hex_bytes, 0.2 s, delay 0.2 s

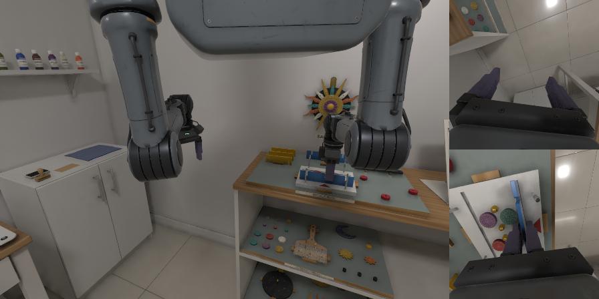R 388 392 759, 0 100 0, -42 0 -91, 14. L -155 307 773, 0 100 0, -82 0 -58, 94. Base. Camera 456, -1 33 94, 100 4 0

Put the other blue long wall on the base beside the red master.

81B77A65E800800800D91800800800800800800000800800800
